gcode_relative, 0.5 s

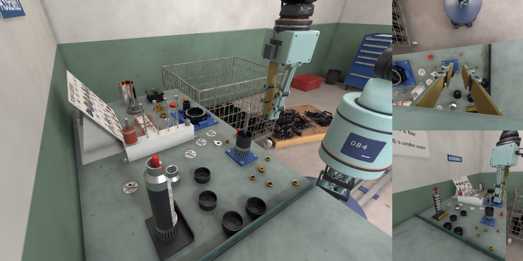R 523 -324 221, 1 -1 -100, 57 82 -1, 30. Base. Camera 1116 -163 508, -64 -53 -55, -63 78 -1

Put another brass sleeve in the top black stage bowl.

G91 G1 X-9.8 Y24.4 Z-101.8
